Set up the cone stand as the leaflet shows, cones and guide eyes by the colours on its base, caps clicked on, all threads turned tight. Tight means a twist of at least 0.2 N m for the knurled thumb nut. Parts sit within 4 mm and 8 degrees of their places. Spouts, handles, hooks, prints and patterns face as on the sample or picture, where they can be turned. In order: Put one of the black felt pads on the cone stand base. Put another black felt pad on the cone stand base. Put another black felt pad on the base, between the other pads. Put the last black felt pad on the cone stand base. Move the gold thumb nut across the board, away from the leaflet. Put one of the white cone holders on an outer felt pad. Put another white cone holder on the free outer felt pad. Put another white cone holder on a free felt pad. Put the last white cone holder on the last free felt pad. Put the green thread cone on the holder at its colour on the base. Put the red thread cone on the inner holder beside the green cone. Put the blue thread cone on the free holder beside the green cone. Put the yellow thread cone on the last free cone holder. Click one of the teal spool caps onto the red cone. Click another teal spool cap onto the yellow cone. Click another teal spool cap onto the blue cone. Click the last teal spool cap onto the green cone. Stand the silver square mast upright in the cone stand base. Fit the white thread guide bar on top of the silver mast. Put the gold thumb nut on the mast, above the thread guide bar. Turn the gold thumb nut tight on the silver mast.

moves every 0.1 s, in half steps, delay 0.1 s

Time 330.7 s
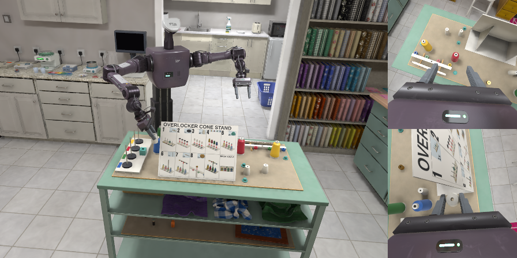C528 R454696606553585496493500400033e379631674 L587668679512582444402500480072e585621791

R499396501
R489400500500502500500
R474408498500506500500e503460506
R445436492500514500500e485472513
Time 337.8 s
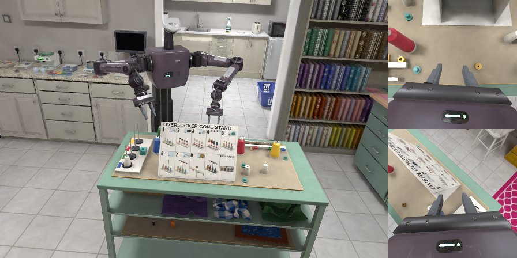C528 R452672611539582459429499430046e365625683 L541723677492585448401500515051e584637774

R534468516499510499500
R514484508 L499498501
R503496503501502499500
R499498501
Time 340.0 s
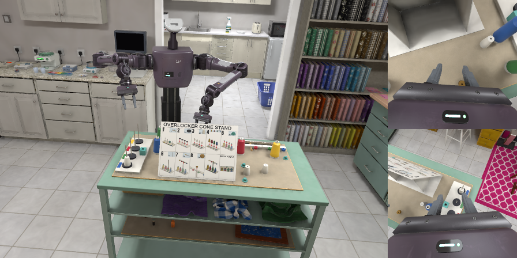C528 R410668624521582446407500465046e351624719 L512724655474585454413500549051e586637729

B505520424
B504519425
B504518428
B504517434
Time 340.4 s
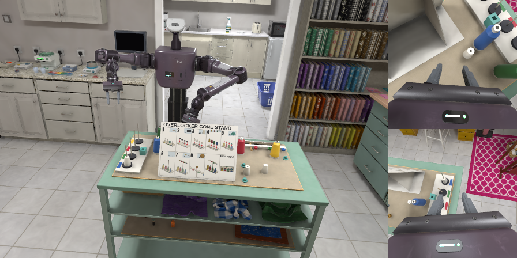C528 R384668640508582443401500487046e348624746 L490724647464585461426500568051e579637702

B504516441
B503513449
B502511458
B502508468
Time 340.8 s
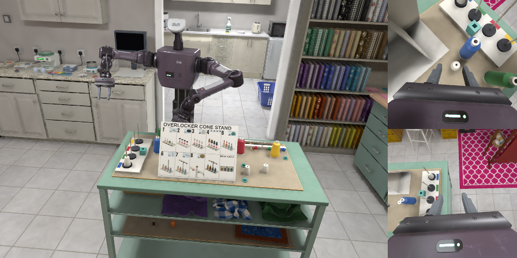C528 R367668655498582443400500504046e350624765 L472724644458585468439500579051e571637684

B501506478
B500503489
hold
hold
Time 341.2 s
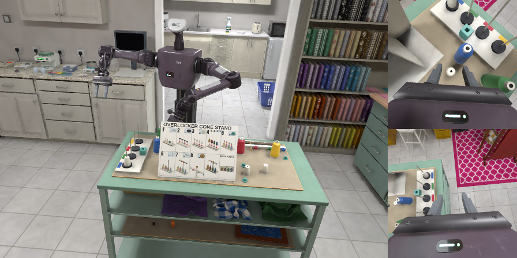C528 R364668659496582443400500507046e351624770 L469724644457585469442500581051e568637679

hold
hold
L501496501500494500500
L504496501500488500500
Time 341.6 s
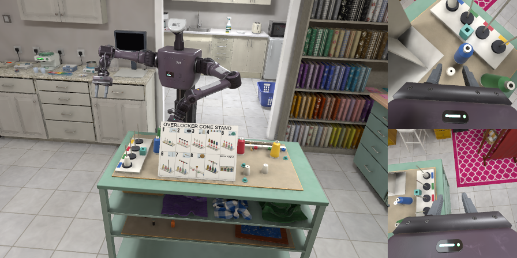C528 R364668659496582443400500507046e351624769 L469723644458585468439500579051e568637679

L506508503500480500500
L507528504499474501500
L506548503499480501500
L504556501
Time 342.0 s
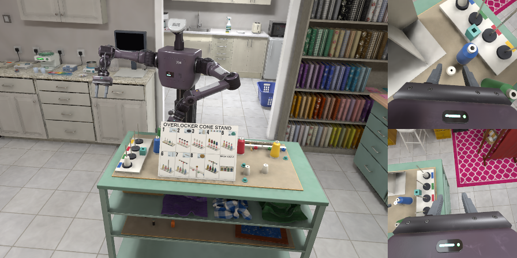C528 R364668659496582443400500507046e351624769 L470730644463585462428500570051e566641678

L501540501
L501520501500500500500
hold
hold
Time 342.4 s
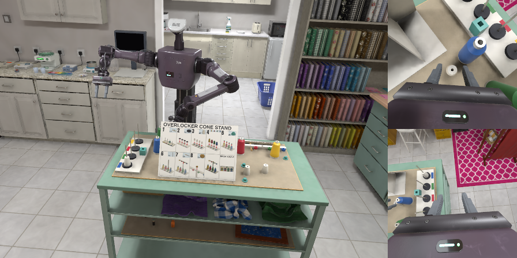C528 R364668659496582443400500507046e351624769 L470736644463585462428500569051e565643678

hold
hold
L500506500
L497516500
L499530501
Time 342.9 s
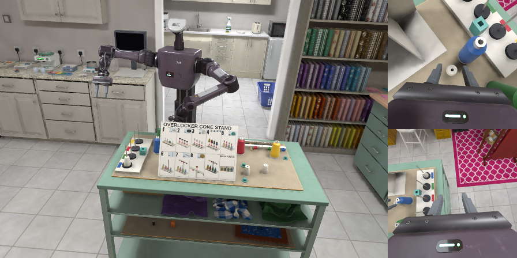C528 R364668659496582443400500507046e351624769 L470737644463585462428500569051e564644678

L500540503
L503536503
L501522501
L501510501
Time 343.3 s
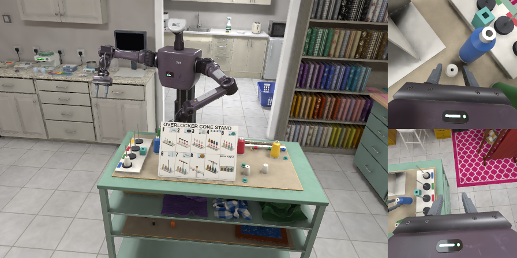C528 R364668659496582443400500507046e351624769 L470745644463585462428500569051e562648677

hold
hold
L501498501499500499476
hold
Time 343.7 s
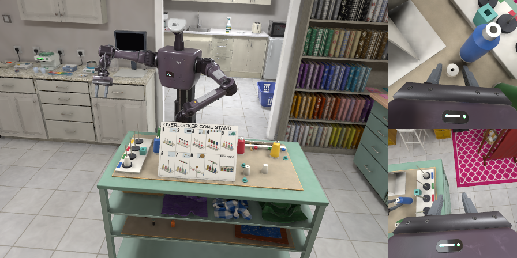C528 R364668659496582443400500507046e351624769 L470745644464585461428500569051e562648677

L500500503500500500500
hold
hold
L501498501
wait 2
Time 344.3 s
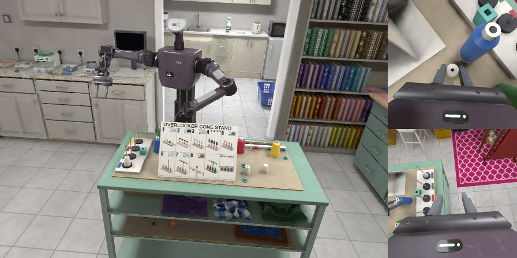C528 R364668659496582443400500507046e351624769 L470745644464585462428501569032e562648677

L501482501e496486496
L501462501
L501434501
L501408501
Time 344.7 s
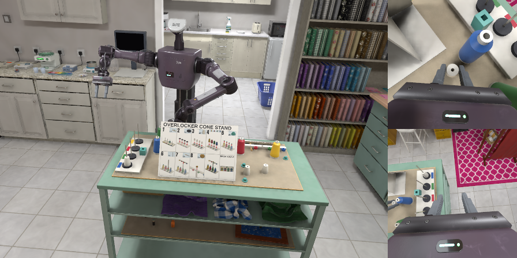C528 R364668659496582443400500507046e351624769 L470735644463585461428500569032e563644677

L499396504
L490398507500504500500
L462412517500514500500
L434430529500524500500e457468478
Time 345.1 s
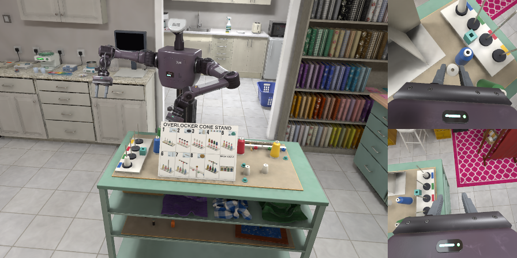C528 R365668659496582443400500507046e351624769 L464714646460585464433500574032e565635678

L415442538500532500500e440472473
L409448541500534500500e433476475
L411452542500534500500e432478479
L411452542500536500500e433478483
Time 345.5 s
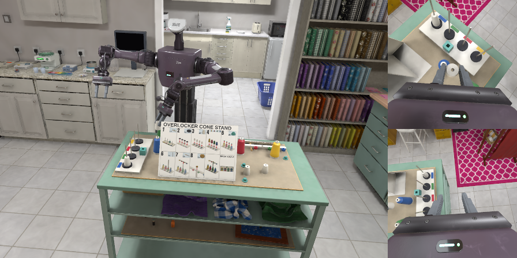C528 R364668659496582443400500507046e351624769 L446704653454585474451501587032e551629672

L412452543500536500500e425478486
L412454540501534501500
L411468542501534501500
L415488540500534500500
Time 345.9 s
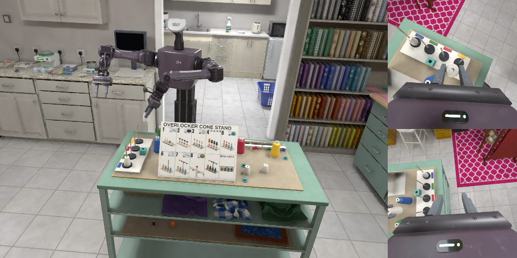C528 R364668659496582443400500507046e351624769 L423695664449585490480500598032e535625670

L441520530499524501500
L471544516500512503500
L492538506
L503520503500502500500
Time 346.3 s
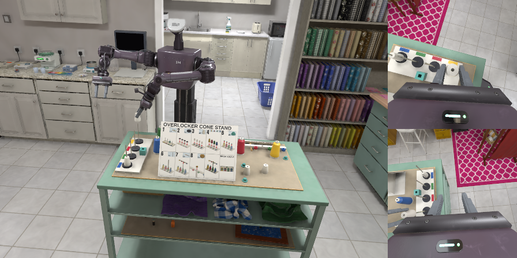C528 R364668659496582443400500507046e351623769 L416702666447585494489500599032e526629670

L504506501
hold
hold
hold
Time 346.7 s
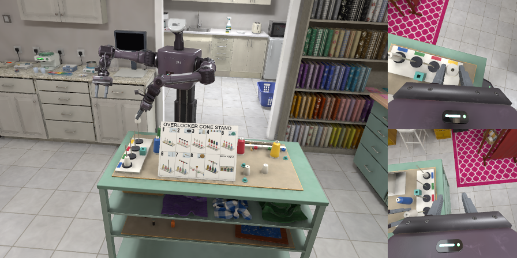C528 R364668659496582443400500507046e351623769 L416703667448585494489500599032e526629670

hold
hold
hold
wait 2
L501504501
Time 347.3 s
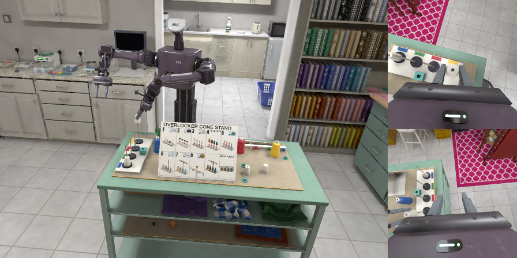C528 R364668659496582443400500507046e351623769 L416703666448585494489500599032e526629670

L500510503499500501500
L502516504
L503522503
L503536500
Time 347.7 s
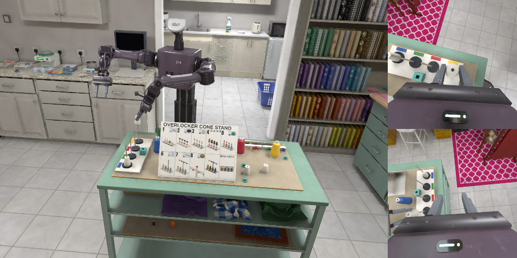C528 R364668659496582443400500507046e351623769 L416708667447585494489501599032e526631669

L503550500
L504562501
L503572503
L501574501
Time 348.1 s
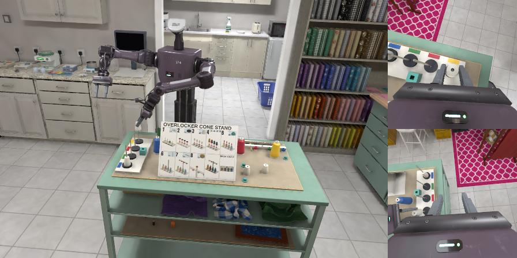C528 R364668659496582443400500507046e351623769 L416721667447585494489500599032e524638670

L501574501e485538505
L501568501e485530505
L503556500
L503538503
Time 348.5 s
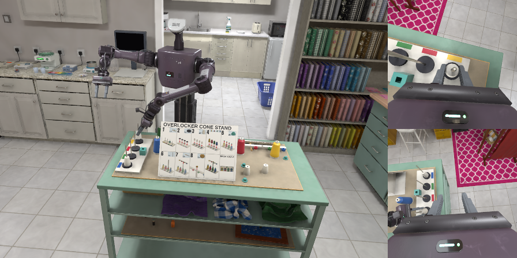C528 R364668659496582443400500507046e351624769 L416736666447585494489501599032e521646670

L504522501500500500515
L504508501
L501500501
L501500501
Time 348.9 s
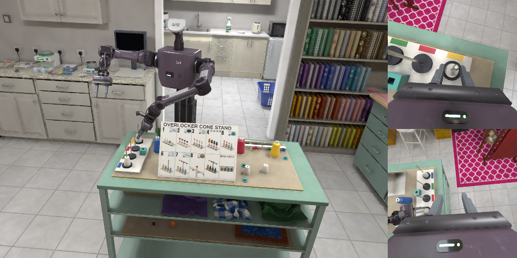C528 R364668659496582443400500507046e351624769 L416739667447585494489501599047e521647671

hold
hold
L503482500
L504460501
L503432503
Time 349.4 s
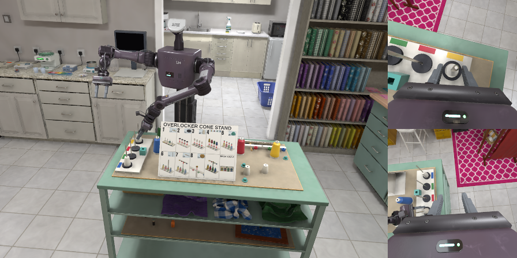C528 R364668659496582443400500507046e351624769 L416737666447585494489501599047e522645670

L503410503
L506396500500498500500
L517398494500496500500
L543416483500490500500
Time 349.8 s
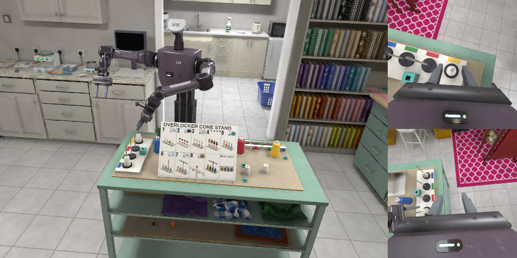C528 R364668659496582443400500507046e351624769 L416717666447585493488501599047e526635669

L573440470501484499504
L590456461501480499500
L595464458501478499500
L597468459501478499500e577482515
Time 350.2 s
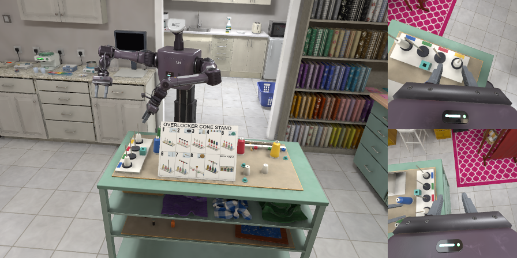C528 R364668659496582443400500507046e351624769 L432704659449585487476500597048e544629671

L597470459501478499500e577480521
L597470459500478497500
L597470459500478497500
L597468459501478499500
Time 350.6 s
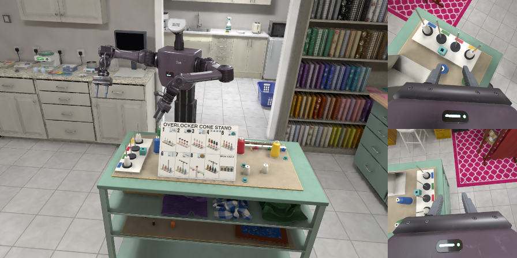C528 R364668659496582443400500507046e351624769 L456696649454586478457500590051e561626677

L597468459501478499500
L597470459501478499500
L597470459500478500500
L597468459500478500500
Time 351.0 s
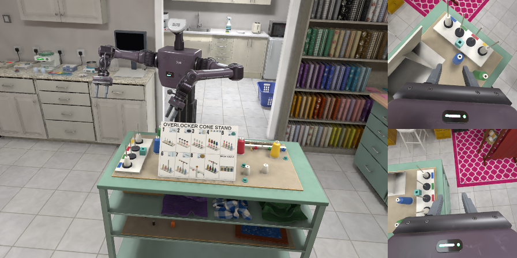C528 R364668659496582443400500507046e351624769 L475691641458586472444499583051e577626686

L597468459501478499500e542494537
L597468459501478499500
L597468459499478499500
L597474459499478499500
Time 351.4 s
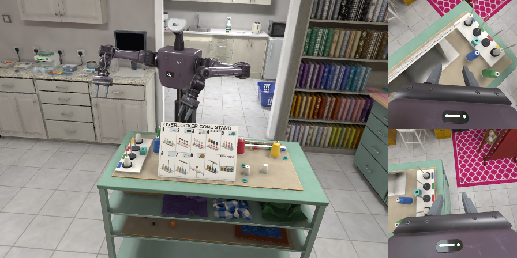C528 R364668659496582443400500507046e351624769 L497684631463586466431499572051e587626695

L597478459500478500500
L598480458500476500500
L599484459499476499500
L599490459499476499500
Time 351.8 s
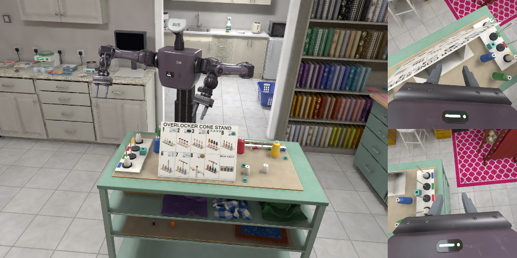C528 R365668659496582443400500507046e351624769 L518679622470586460419499559051e592629702

L599496459500476500500
L601498458500478500500
L601500458497478500500
L599500459497476500500
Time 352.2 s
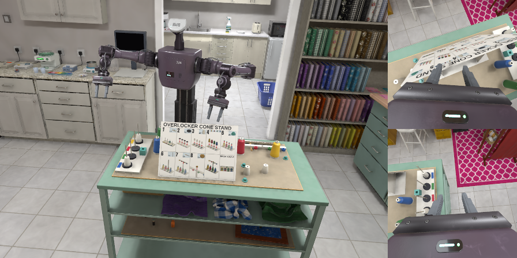C528 R365668658496582443400500507046e351624769 L544678611478586454409499542051e595631707

L599500459499476499500
L598506461499476499500
L595516461497476500500
L592530461497478500500e494496494
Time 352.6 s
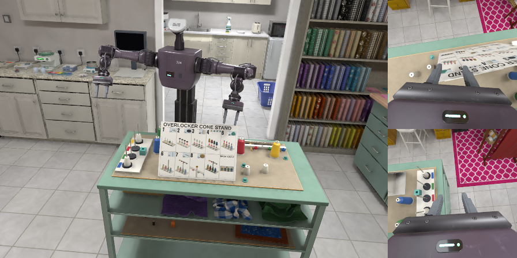C528 R365668659496582443400500507046e351624769 L563680603486586451404500527051e596632707

L588542465497480500500
L585546465497480500500
L583556468499480499500
L557572477499486499500
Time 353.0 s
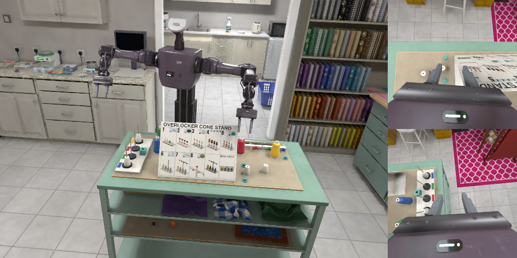C528 R365668659496582443400500507046e351623769 L586692594494585448400499510051e594632705

L529590489497492500500
L510600498
L500602503
L496604504
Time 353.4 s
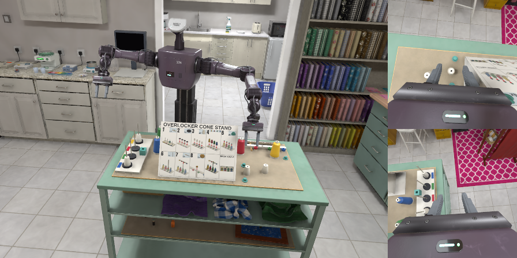C528 R365668658496582443400500507046e351623769 L590710592496585447400499506051e593636702

L494602503e479520469
L497588503e477518469
L497568503
L497544506
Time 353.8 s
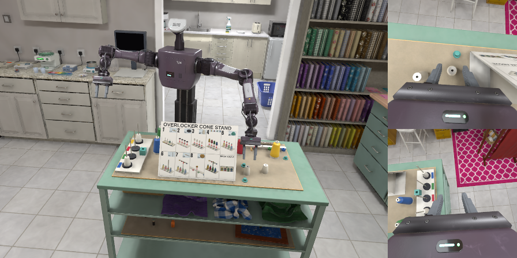C528 R365668658496582443400500507046e351623769 L590731592496585447400499506051e589640697

L499520504
hold
L497498503
hold
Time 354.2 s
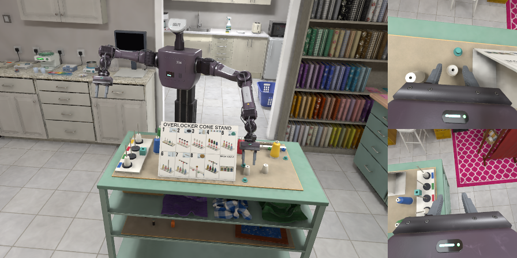C528 R365668659496582443400500507046e351624769 L590736592496584447400499506051e588641697

hold
hold
hold
L499496504
L497494506
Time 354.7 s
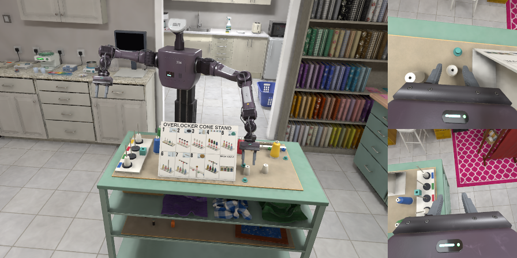C528 R365668658496582443400500507046e351624769 L589736592496585447400499506051e588641697

hold
L497498503
hold
hold
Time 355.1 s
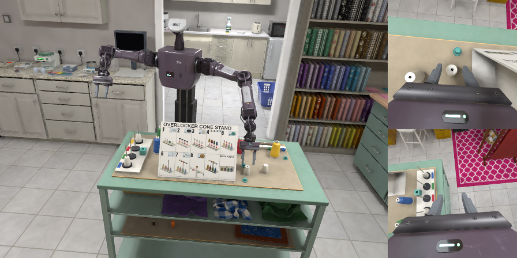C528 R365668658496582443400500507046e351624769 L589736592496585447400499506051e588641697

L497502500501500499500
L496512499
L497528500
L499538501
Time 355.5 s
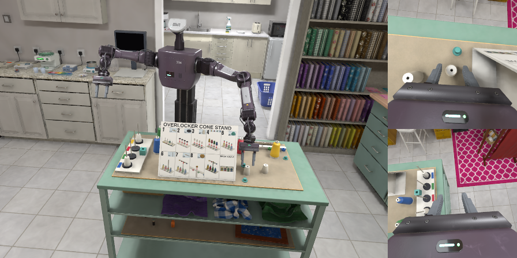C528 R365668659496582443400500507046e351624769 L589740592497585447400500506051e586643695

L500532503
L499520504
L499508504
hold
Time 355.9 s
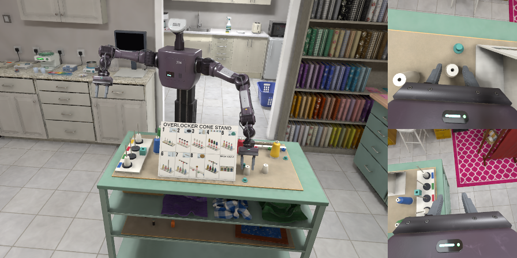C528 R365668658496582443400500507046e351624769 L589745592497585447400500506051e584645693

hold
L499496501500502500475
hold
hold
hold
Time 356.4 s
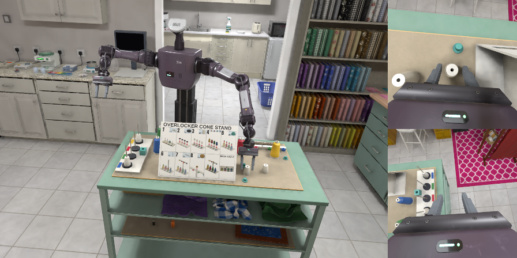C528 R365668658496582443400500507046e351624769 L589745592496585448400500507040e584645693

hold
hold
hold
hold
L500480503500500500504
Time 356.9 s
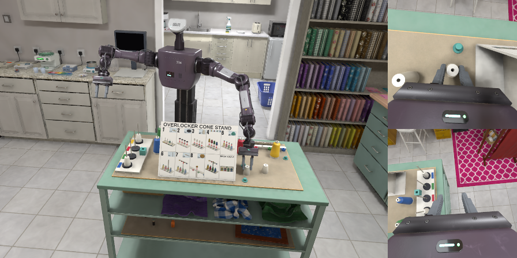C528 R365668658496582443400500507046e351624769 L589745592496585448400500507033e584645693

L500458503
L499428504
L497402503
L497390503
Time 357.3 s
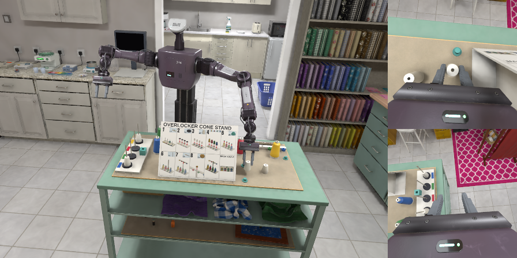C528 R365668658496582443400500507046e351624769 L589731592496585447400500507033e589639698

L497388503
L499386501
L499388501
L494390503
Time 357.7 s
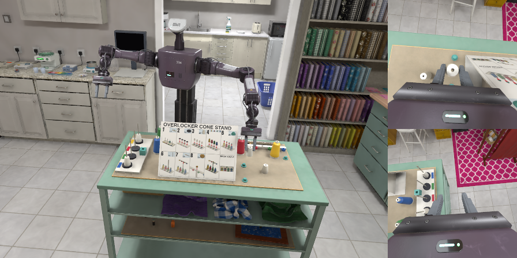C528 R365668658496582443400500507046e351624769 L589704592496585447400500507033e593634703

L486390506500502500500
L464398512500508500500
L438410519500516500500
L419426525500520500500
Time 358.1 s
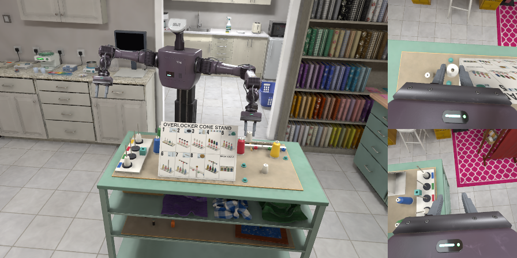C528 R365668658496582443400500507046e351624769 L581685594493585448401500514033e594631704

L407440528500522500500e494484494
L399454531500526500500e494482494
L395464532500528500500
L393474534500528500500
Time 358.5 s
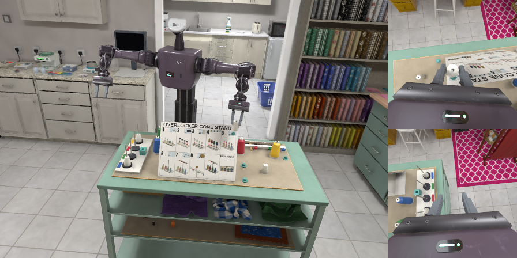C528 R365668658496582443400500507046e351624769 L560674600483585450405500532033e593628704

L392482535500528500500
L389488535501528501500
L389494535501528501500
L391498534500528500500
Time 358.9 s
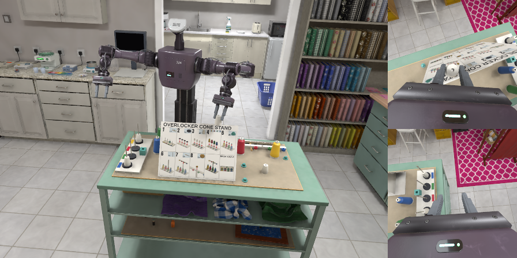C528 R365668658496582443400500507046e351624769 L535672607473585455414500551033e591627701

L392500535500528500500
L391498537500528500500e471480470
L391498537501528501500
L392496535500528503500
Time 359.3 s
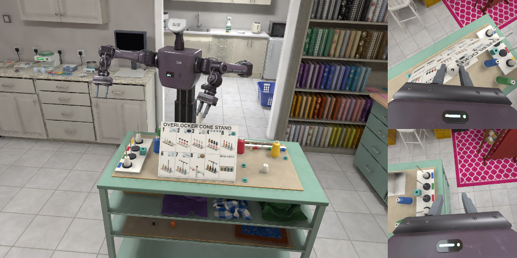C528 R365668659496582443400500507046e351624769 L511672614464585462427500569033e585623695

L393498537499528501500
L393500537500528500500
L393498537500528500500
L393500537500528500500e441482460
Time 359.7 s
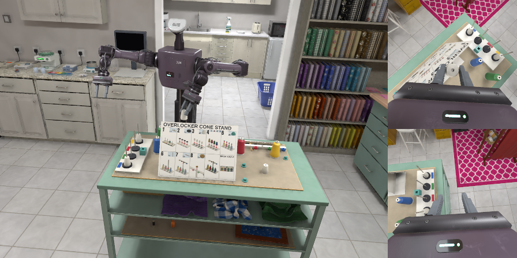C528 R364668659496582443400500507046e351624769 L484672622456585472446500584033e576621686

L395504535500528500500e441484463
L398514535499528501500e435492463
L399524537500528503500
L400534535501526501500
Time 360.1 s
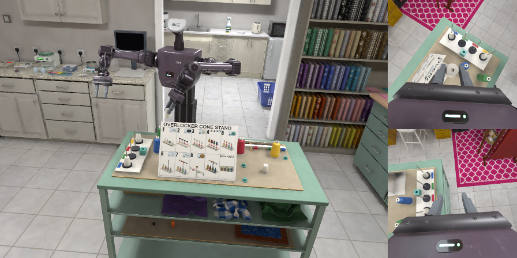C528 R364668659496582443400500507046e351624769 L463675629451585481463500593033e563619679

L402536534500526500500
L405538534499526501500
L405540534499526501500
L405540534500526500500
